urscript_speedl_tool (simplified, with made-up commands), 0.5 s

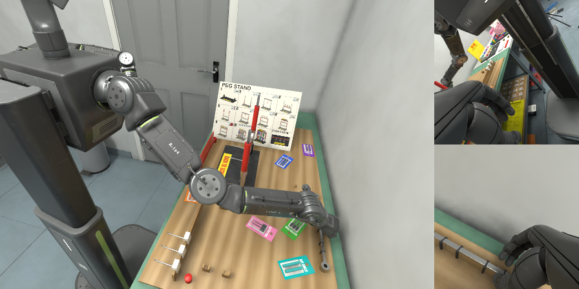R 385 663 429, 8 94 33, 97 0 -25, 17, tips 13 26 104, 20 56 105, 5 55 105, -8 34 55, -18 33 50. L -387 494 950, 3 100 -8, -33 9 94, 21, tips 12 -23 105, 20 -57 106, 5 -57 105, -8 -34 55, -18 -33 50. Base. Camera 706, 2 60 80, 100 -4 0

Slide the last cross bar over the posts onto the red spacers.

right: speedl(in_tool([0.001, -0.001, 0.027, -0.01, 0.00, 0.00]), a=5)
right: rq_move(195)
right: set_thumb([-0.003, -0.018, 0.005])
right: set_index([0.000, 0.006, 0.001])
right: set_middle([0.000, 0.005, 0.003])
right: set_ring([0.000, 0.000, 0.004])
right: set_little([0.000, 0.000, 0.003])
left: speedl(in_tool([0.000, 0.000, 0.000, 0.00, 0.00, 0.00]), a=5)
left: rq_move(188)
left: set_thumb([0.000, 0.000, 0.000])
left: set_index([0.000, 0.000, 0.000])
left: set_middle([0.000, 0.000, 0.000])
left: set_ring([0.000, 0.000, 0.000])
left: set_little([0.000, 0.000, 0.000])
set_base([0.000, 0.000, 0.000])
